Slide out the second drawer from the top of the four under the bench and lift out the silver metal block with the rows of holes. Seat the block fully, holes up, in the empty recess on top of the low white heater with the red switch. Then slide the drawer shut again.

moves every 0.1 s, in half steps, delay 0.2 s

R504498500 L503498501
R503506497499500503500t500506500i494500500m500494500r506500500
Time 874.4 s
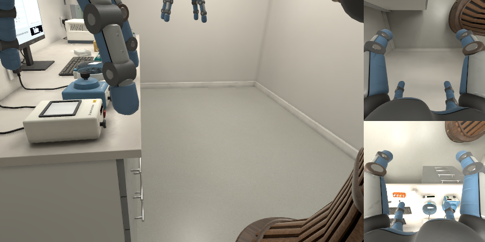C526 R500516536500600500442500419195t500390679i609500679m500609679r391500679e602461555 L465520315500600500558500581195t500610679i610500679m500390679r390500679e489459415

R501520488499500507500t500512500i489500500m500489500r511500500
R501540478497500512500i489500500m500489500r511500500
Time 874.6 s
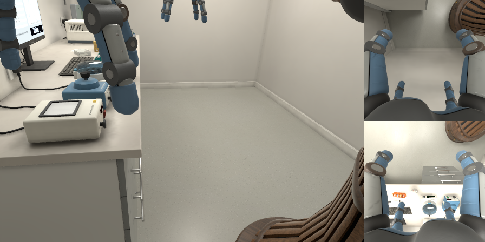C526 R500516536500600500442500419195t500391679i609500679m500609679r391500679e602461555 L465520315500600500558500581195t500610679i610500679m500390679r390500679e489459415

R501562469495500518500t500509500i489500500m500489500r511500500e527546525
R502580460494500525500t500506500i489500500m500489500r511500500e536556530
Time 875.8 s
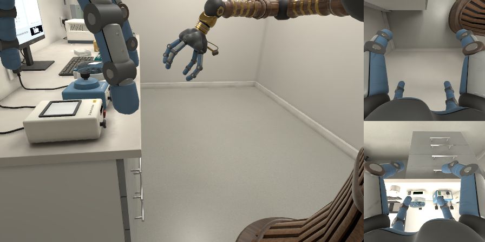C526 R496569508447584490453461420127t500422679i569500679m500569679r431500679e623503567 L465520315500600500558500581195t500610679i610500679m500390679r390500679e489458415

R498600448496500530500t500511500i494500500m500494500r506500500
R497598449496500530500t500512500i494500500m500494500r506500500
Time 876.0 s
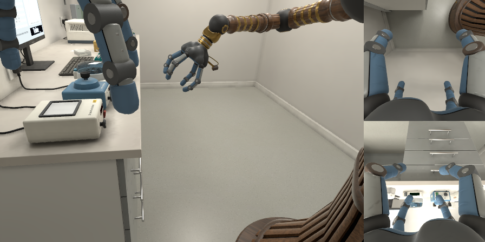C526 R494579503438577488458455421114t500428679i562500679m500562679r438500679e626517566 L465520315500600500558500581195t500610679i610500679m500390679r390500679e489458415

R495596450496500530500t500512500e544632443
R496594451497500528500t500502499i494500499m500495499r505500499e540618438
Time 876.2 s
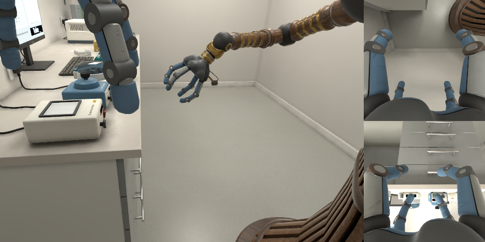C526 R494590497430570487464449422103t500434679i557500679m500558679r442500679e631532562 L465520315500600500558500581195t500610679i610500679m500390679r390500679e489458415

R496592453496500526500t500509498i484500496m500484496r516500496e543618426
R495592454496502526500t500504500i499500500m500499500r501500500e547622411
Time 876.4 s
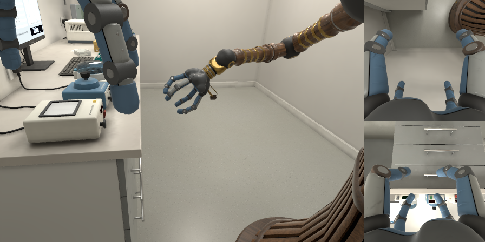C526 R492600492422562486470444423094t500442679i555500679m500555679r445500679e636547556 L465520315500600500558500581195t500610679i610500679m500390679r390500679e489458415

R495592454496502526500t500509499i492500498m500491498r509500498
R494592452496502526500t500500501i508500502m500507502r493500502
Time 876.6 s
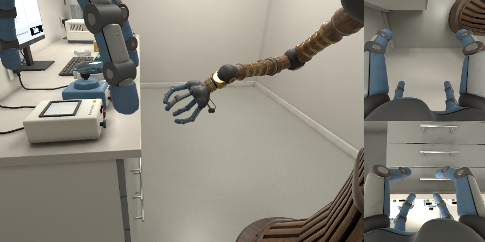C526 R491609487417554485476440424084t500444678i547500677m500548677r452500677e640559548 L465520315500600500558500581195t500610679i610500679m500390679r390500679e489458415

R493590455495502524500
R493588455496502521500e526582383
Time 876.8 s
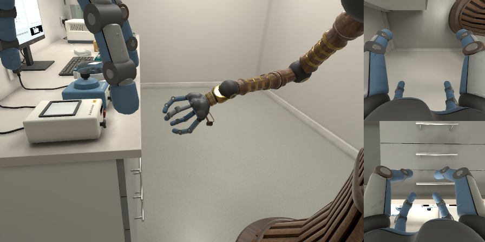C526 R490619481412545484481437425079t500448678i547500678m500547678r453500678e645572538 L465520315500600500558500581195t500610679i610500679m500390679r390500679e489458415

R494586457496502521500t500499500e518572380
R493582459496502520500i501500500e514566371
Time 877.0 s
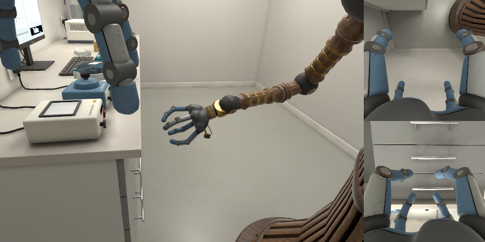C526 R489628476408537484487434426085t500446679i552500679m500552679r448500679e650583525 L465520315500600500558500581195t500610679i610500679m500390679r390500679e489458415

R495566465496500515500m500501500
R497544475498502510500
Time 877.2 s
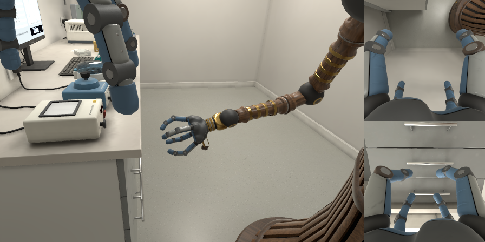C526 R487637472406529484492432427087t500446679i554500679m500553679r447500679e652591512 L465520315500600500558500581195t500610679i610500679m500390679r390500679e489458415

R499524487500502504500
hold
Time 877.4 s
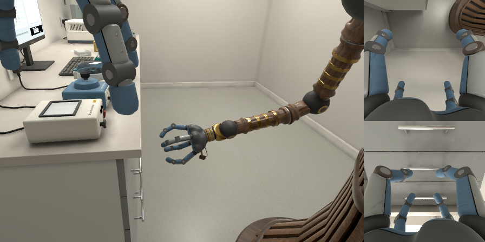C526 R486643468404524483495431428087t500446679i554500679m500553679r447500679e653596499 L465520315500600500558500581195t500610679i610500679m500390679r390500679e489459415

R503500503500500500500
hold
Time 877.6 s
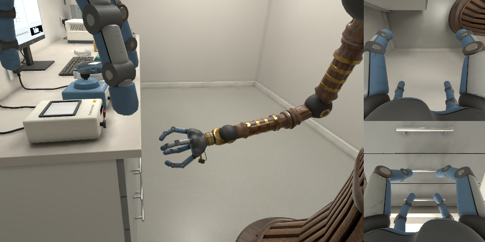C526 R486645467404522484496431428088t500446679i554500679m500554679r447500679e653599493 L465520315500600500558500581195t500610679i610500679m500390679r390500679e489459415

Rt500501500i498500500m500498500r502500500
R497500499t500505500i495500500m500494500r506500500
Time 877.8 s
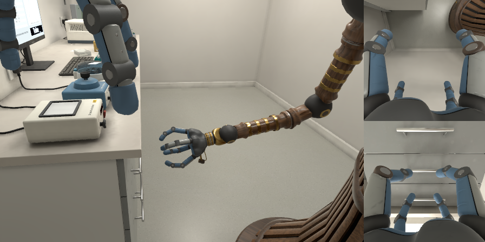C526 R486645467404522484496431428088t500446679i554500679m500554679r447500679e653599493 L465520315500600500558500581195t500610679i610500679m500390679r390500679e489459415

R488504497
R477506493t500505500i495500500m500494500r506500500
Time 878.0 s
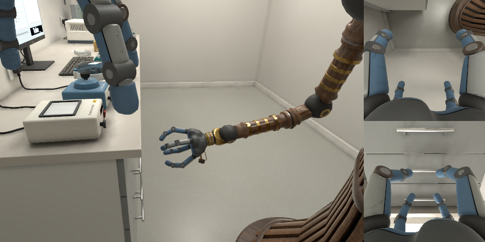C526 R486645467404522484496431428087t500446679i553500679m500553679r448500679e653599493 L465520315500600500558500581195t500610679i610500679m500390679r390500679e489459415

R468510492t500505500i495500500m500494500r506500500
R464512492t500505500i495500500m500494500r506500500
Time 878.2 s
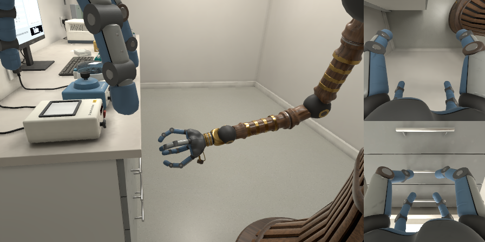C526 R484646467404522484496431428078t500450679i550500679m500549679r452500679e651599493 L465520315500600500558500581195t500610679i610500679m500390679r390500679e489459415

R461510491t500505500i495500500m500494500r506500500
R463510491t500505500i495500500m500494500r506500500
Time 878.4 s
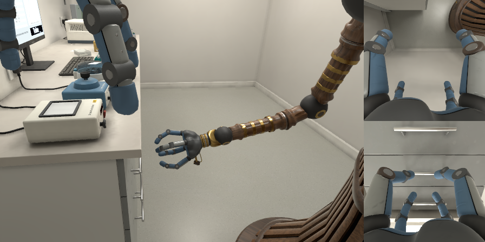C526 R480647466404523484496431428072t500453679i547500679m500545679r455500679e647599491 L465520315500600500558500581195t500610679i610500679m500390679r390500679e489459415

R465510491t500505500i495500500m500494500r506500500
R466508493t500505500i495500500m500494500r506500500
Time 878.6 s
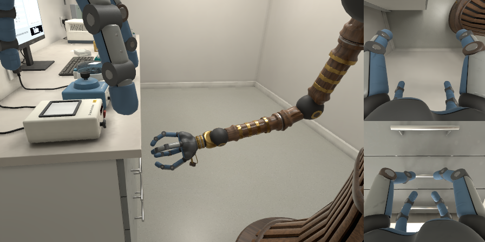C526 R475649465404522483496431428066t500456679i544500679m500542679r458500679e642599490 L465520315500600500558500581195t500610679i610500679m500390679r390500679e489459415

R466508493t500505500i495500500m500494500r506500500
R466508493t500505500i495500500m500494500r506500500
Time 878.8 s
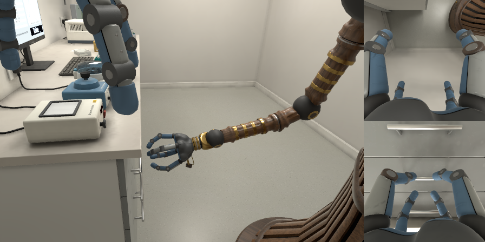C526 R471650464404523484496431428059t500459679i541500679m500539679r462500679e637599488 L465520315500600500558500581195t500610679i610500679m500390679r390500679e489459415

R467508495t500505500i495500500m500494500r506500500
R470506496t500505500i495500500m500494500r506500500
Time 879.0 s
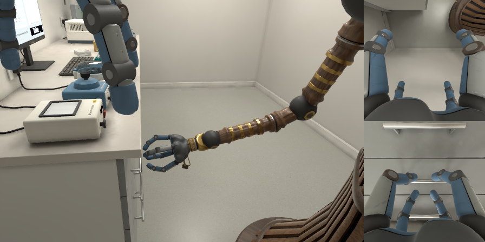C526 R466652463404522483496431428051t500463679i538500679m500534679r466500679e630598485 L465520315500600500558500581195t500610679i610500679m500390679r390500679e489459415

R476504495t500505500i494500500m500494500r506500500
R480502496t500505501i494500500m500494500r506500500
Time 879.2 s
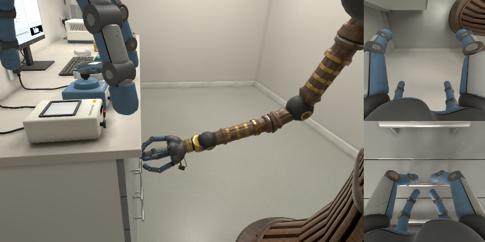C526 R463653463404522483496431428046t500466679i536500679m500532679r469500679e628598484 L465520315500600500558500581195t500610679i610500679m500390679r390500679e489459415

R485500496t500505500i494500499m500494499r506500499
R490498498t500505500i494500500m500494500r506500500
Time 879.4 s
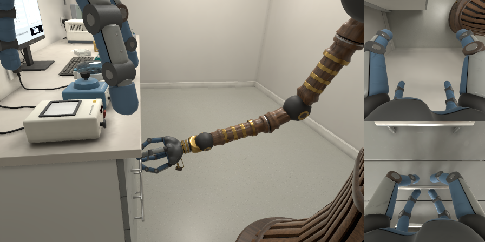C526 R460653462404522484496431428040t500469679i532500679m500529679r472500679e624597483 L465520315500600500558500581195t500610679i610500679m500390679r390500679e489458415

Rt500506500i495500500m500494500r506500500
Rt500505500i495500500m500495500r505500500
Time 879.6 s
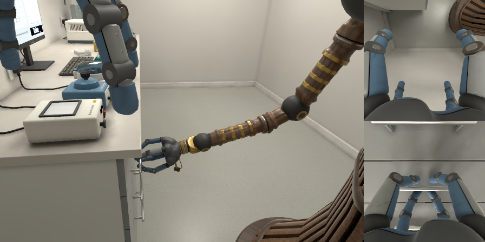C526 R458653462404523484496431428033t500472679i529500679m500525679r475500679e622597482 L465520315500600500558500581195t500610679i610500679m500390679r390500679e489458415

Rt500505500i494500500m500494500r506500500
Rt500506500i494500500m500494500r506500500
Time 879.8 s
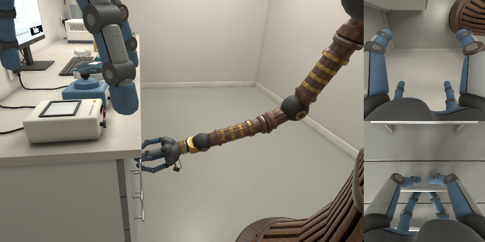C526 R458654462404523484496431428027t500475679i526500679m500522679r479500679e621597481 L465520315500600500558500581195t500610679i610500679m500390679r390500679e489458415

Rt500505500i495500500m500494500r506500500
Rt500505499i494500499m500493499r507500499
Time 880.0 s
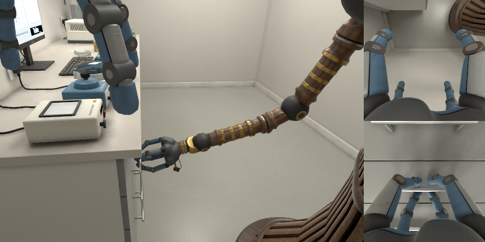C526 R458653462404523484496431428021t500478679i523500679m500519679r481500679e621597481 L465520315500600500558500581195t500610679i610500679m500390679r390500679e489458415

Rt500506500i494500500m500493499r507500499
Rt500505500i495500500m500498499r502500499
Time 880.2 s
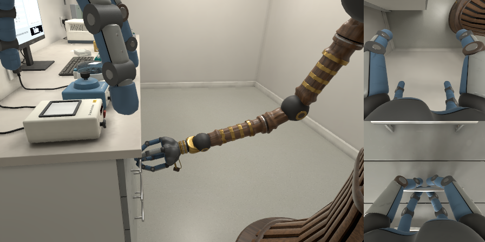C526 R458653462404523484496431428014t500482679i520500679m500516680r485500680e621597481 L465520315500600500558500581195t500610679i610500679m500390679r390500679e489458415

Rt500505500i495500500
Rt500500499i494500500
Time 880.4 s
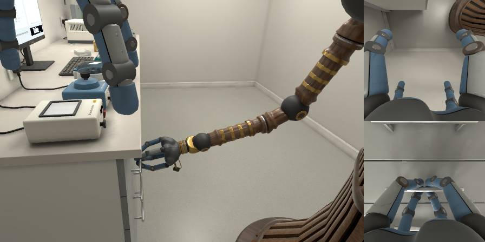C526 R458653462404523484496431428009t500485679i517500679m500513680r487500680e621597481 L465520315500600500558500581195t500610679i610500679m500390679r390500679e489458415

Ri494500499
Ri494500499
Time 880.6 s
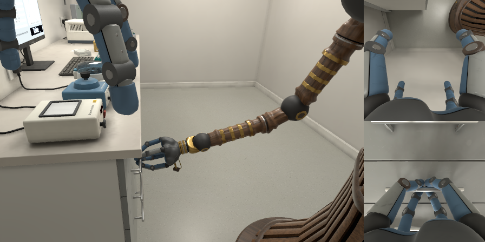C526 R458653462404523484496431428007t500487679i514500679m500514679r486501680e621597481 L465520315500600500558500581195t500610679i610500679m500390679r390500679e489458415

Rt500502499i497500498m501497498r503499498
Rt500511495i484500490m501484491r516499491
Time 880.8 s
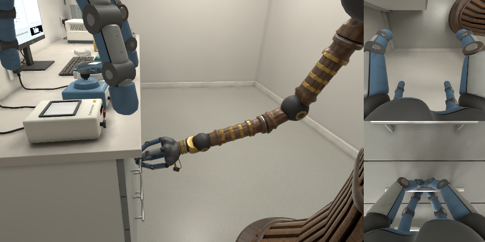C526 R458653462404523484496431428009t500485678i511500680m499514679r486501679e621597481 L465520315500600500558500581195t500610679i610500679m500390679r390500679e489458415

Rt500518489i473500481m501473482r527499482
Rt500522486i468500476m501468477r533500477
Rr531500477
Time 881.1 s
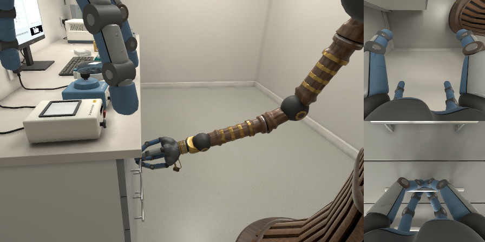C526 R457653462404523484496431428004t500488678i510500678m500512678r488500678e621597481 L465520315500600500558500581195t500610679i610500679m500390679r390500679e489458415

Rt500519487
Rt500496502i502499501m500503501r497500501
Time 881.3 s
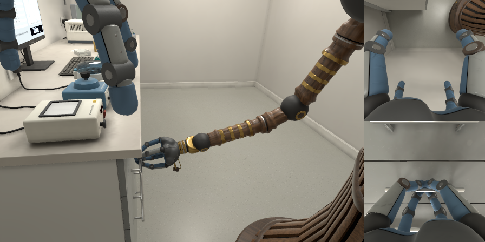C526 R457654462404523484496431428001t500490677i508501678m500510677r490500677e621597481 L464520315500600500558500581195t500610679i610500679m500390679r390500679e489458415

R514496502t500504498i490499494m500490495r510500495
R526496504t500513492i478499485m500478486r522500486
R536498506t500521486i468500476m501468477r532499476
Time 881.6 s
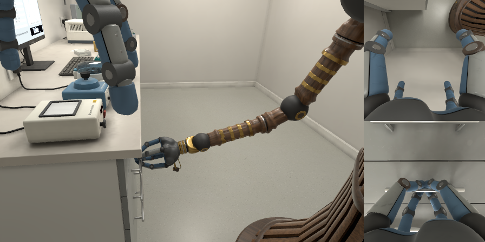C526 R457654462404523484496431428002t500489677i509501678m500511678r490500677e621597481 L465520315500600500558500581195t500610679i610500679m500390679r390500679e489458415

R547498507
R552498509r530500477
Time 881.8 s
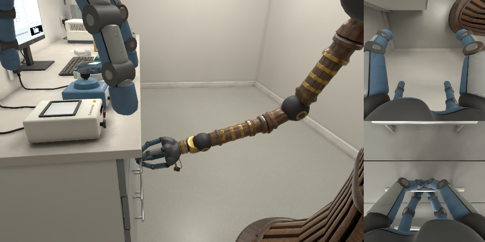C526 R459653462404523484496431428004t500488678i510500678m500512678r489501678e623597482 L464520315500600500558500581195t500610679i610500679m500390679r390500679e489458415

R551498510501496502500
R545498508501494502500t500516490i474499481m499475482r525500482
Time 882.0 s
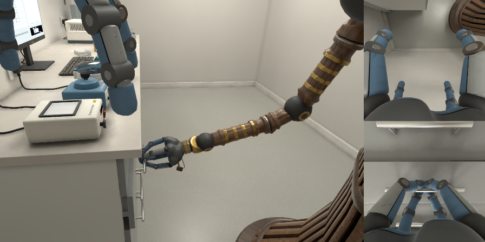C526 R463653463404523484496431428001t500489677i508500677m500510677r490500677e627598483 L464520315500600500558500581195t500610679i610500679m500390679r390500679e489458415

R544498509500494500500t500513492i477499485m499478486r522500486
R544498509t500517489i473499480m500474481r526500481
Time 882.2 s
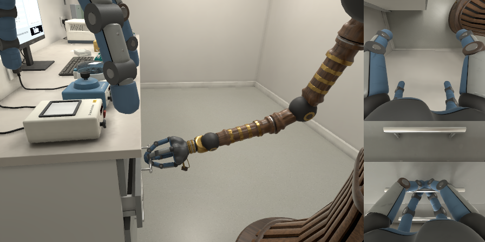C526 R468653463404522483497431427001t500490677i508501677m501510677r491500677e632599485 L465520315500600500558500581195t500610679i610500679m500390679r390500679e489458415

R551498510500494500500t500519487i470500477m500471478r529500478
R558496511498492501500
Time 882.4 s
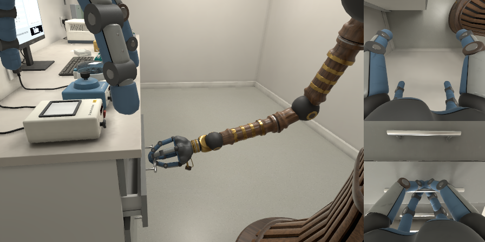C526 R472653464404522482498431427001t500489677i508500677m500510677r491500677e636599488 L465520315500600500558500581195t500610679i610500679m500390679r390500679e489458415

R562498511498490501500
R569498513500488500500
